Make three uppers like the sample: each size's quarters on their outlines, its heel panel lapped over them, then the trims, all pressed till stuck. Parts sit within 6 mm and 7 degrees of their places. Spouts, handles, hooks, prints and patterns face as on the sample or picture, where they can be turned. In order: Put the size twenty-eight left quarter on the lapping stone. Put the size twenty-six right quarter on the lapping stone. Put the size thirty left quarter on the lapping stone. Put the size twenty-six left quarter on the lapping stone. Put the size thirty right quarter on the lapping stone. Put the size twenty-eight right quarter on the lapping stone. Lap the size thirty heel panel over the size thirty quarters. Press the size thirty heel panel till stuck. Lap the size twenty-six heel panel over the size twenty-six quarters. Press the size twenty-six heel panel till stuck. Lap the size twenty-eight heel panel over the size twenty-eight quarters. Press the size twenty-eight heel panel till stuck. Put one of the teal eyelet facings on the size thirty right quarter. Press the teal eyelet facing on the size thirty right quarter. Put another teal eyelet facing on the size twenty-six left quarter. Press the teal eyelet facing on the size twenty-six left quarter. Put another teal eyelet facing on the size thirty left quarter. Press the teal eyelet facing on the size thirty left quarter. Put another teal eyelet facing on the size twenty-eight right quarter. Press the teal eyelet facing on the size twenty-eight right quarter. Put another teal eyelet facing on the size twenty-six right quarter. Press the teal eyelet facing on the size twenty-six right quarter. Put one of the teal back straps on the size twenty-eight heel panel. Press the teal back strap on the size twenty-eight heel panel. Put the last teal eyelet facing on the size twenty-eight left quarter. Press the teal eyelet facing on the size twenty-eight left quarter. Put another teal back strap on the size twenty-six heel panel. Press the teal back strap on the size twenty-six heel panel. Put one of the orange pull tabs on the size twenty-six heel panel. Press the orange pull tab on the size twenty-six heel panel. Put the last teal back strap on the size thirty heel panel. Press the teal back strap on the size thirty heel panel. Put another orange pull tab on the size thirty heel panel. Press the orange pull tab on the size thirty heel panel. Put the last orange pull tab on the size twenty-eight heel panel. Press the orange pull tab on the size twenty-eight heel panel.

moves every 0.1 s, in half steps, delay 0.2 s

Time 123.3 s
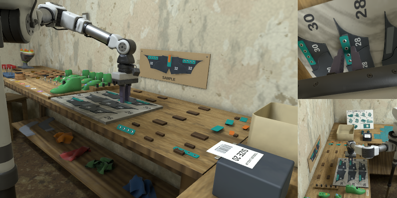C514 R480559478500600500434500425017e397472502

R499518498
R500512500
hold
R500502500500500500510
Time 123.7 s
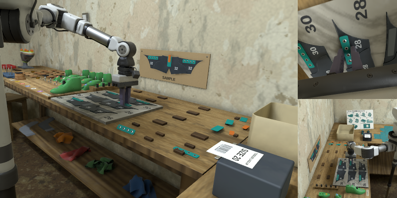C514 R480562478500600500433500426017e398473502

R500500500500500500505
hold
hold
hold
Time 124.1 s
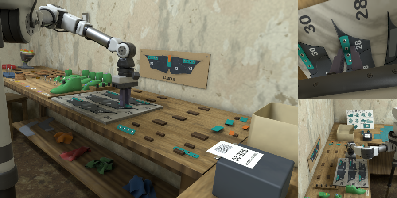C514 R480563478500600500433500426024e398473502

R500492500
R500486500500500500478
R498488501
hold
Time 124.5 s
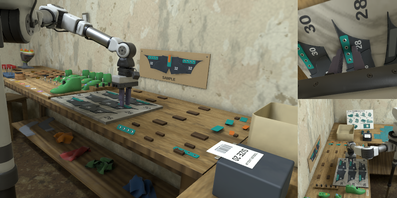C514 R480561478500600500433500426015e398473502

hold
R502502499
R502510499
R500518500
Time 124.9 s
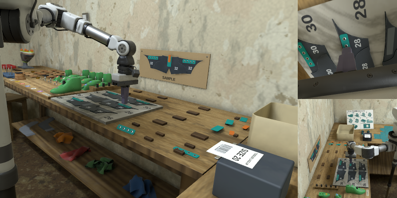C514 R480561478500600500433500426000e397472502

R500524500
R500526500
R500526500
hold
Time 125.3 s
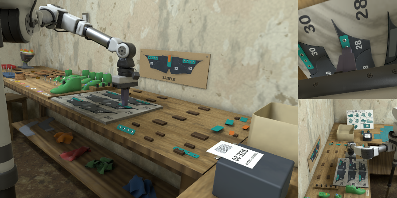C514 R480563478500600501433501426000e398474503

hold
R500502500
R501478496
R515450477
